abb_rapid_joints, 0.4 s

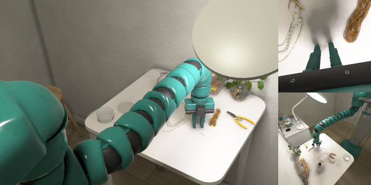R joints 22 31 -12 0 1 -31 -33, 796 -226 15, 0 0 -100, 59 -81 0, 20. Torso joints 518. Camera -101 -640 819, 66 52 -54, 59 -81 -6
MoveAbsJ [21.6,31.0,-12.1,-0.1,1.0,-30.8,-33.4], vmax, fine, tool0;
g_MoveTo 20.0;
Set_torso [518.2];

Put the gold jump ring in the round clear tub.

MoveAbsJ [20.5,30.6,-11.2,0.1,0.6,-30.7,-33.9], vmax, fine, tool0;
g_MoveTo 15.0;
